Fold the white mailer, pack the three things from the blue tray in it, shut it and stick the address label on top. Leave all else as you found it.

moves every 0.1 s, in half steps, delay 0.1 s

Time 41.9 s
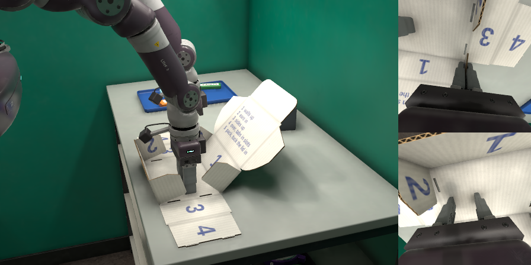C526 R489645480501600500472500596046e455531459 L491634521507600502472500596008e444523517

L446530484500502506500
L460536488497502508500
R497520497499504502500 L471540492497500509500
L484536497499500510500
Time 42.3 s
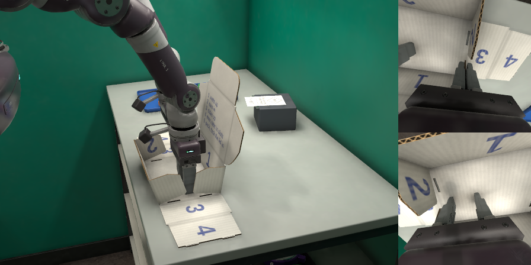C526 R489645480501600500472500596046e455532459 L481638518505600501473500596007e443522515

L496530499499500510500
L504522501
hold
L504514501499500502500
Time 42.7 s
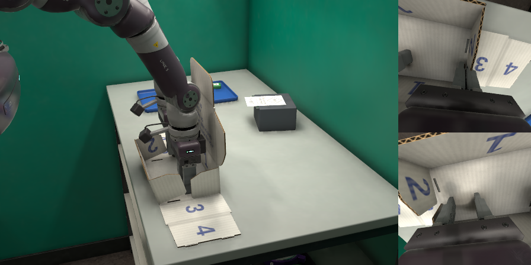C526 R489645480501600500473500596046e455532459 L479641517501600501473500596007e444525515

hold
hold
R495502496 L504516501
R495478496 L502518501
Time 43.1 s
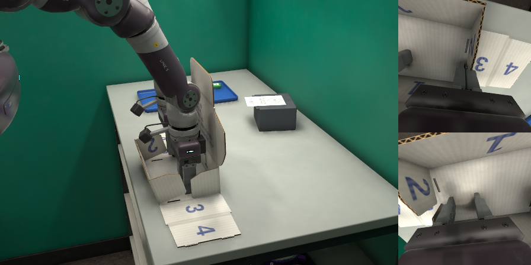C526 R489645480501600500473500596046e455532459 L479641517501600500473500596007e444525515

R493438496 L499522502
R485406495 L494524500
R458404492 L492526499
R432418488 L490528499
